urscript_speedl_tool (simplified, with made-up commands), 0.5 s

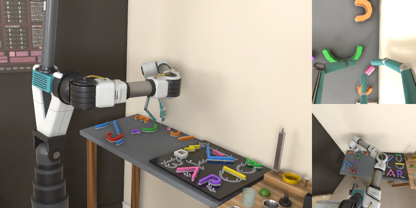R 55 769 2007, 23 96 12, 95 -25 17, 37, tips 0 -25 200, 22 13 200, -22 12 200. Base. Camera 833, 2 32 95, 100 -5 0

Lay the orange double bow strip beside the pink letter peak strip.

speedl(in_tool([0.206, -0.051, 0.029, 0.01, -0.06, -0.82]), a=5)
rq_move(200)
set_thumb([0.000, 0.000, 0.000])
set_index([0.000, 0.000, 0.000])
set_middle([0.000, 0.000, 0.000])
set_base([0.000, 0.000, 0.000])
